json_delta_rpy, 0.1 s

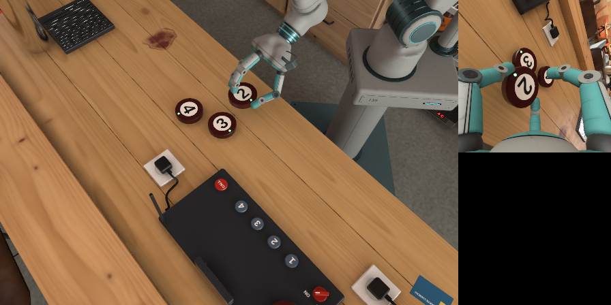R 251 -474 99, 56 -59 -59, -42 -81 41, 77, tips 0 -53 179, 31 18 176, -49 30 179. Camera 896 -460 926, -48 -3 -88, -8 100 0

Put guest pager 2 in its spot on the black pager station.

{"arm": {"position": {"x": 23.2, "y": 3.0, "z": 2.7}, "rotation": {"roll": 0.0, "pitch": 0.0, "yaw": 1.5}, "grip": 0.15, "thumb": {"thumb_x": 0.0, "thumb_y": 3.1, "thumb_z": -2.0}, "index": {"index_x": -4.3, "index_y": -2.6, "index_z": -2.9}, "middle": {"middle_x": 4.9, "middle_y": -3.0, "middle_z": -4.0}}}
